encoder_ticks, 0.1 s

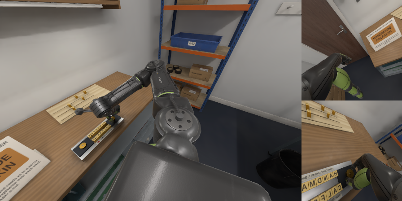R joints 92 68 -110 127 49 -96 124, 398 -358 47, 0 0 -100, 47 -88 0, 13, tips 16 28 124, 15 66 125, 6 45 63, -10 43 56, -22 42 51. L joints 97 81 -47 122 93 -104 39, 349 352 344, 0 0 -100, -100 0 0, 96, tips 15 12 123, 21 -106 124, 4 -106 125, -13 -107 122, -28 -104 102. Torso joints 364. Base. Head -70 42. Camera 49 -78 539, 25 -70 -67, -94 -34 0
3097,2825,798,3488,2601,961,3459,13,16,28,124,15,66,125,6,45,63,-10,43,56,-22,42,51,3147,2972,1519,3432,3110,868,2493,96,15,12,123,21,-106,124,4,-106,125,-13,-107,122,-28,-104,102,364,0,0,2048,1251,2529

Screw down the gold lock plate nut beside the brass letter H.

3132,2872,761,3515,2563,1044,3335,16,16,25,124,15,69,125,6,45,62,-10,42,56,-22,42,51,3175,2971,1492,3428,3113,868,2493,96,15,12,123,21,-106,124,4,-106,125,-13,-107,122,-28,-104,102,362,0,0,2048,1252,2529
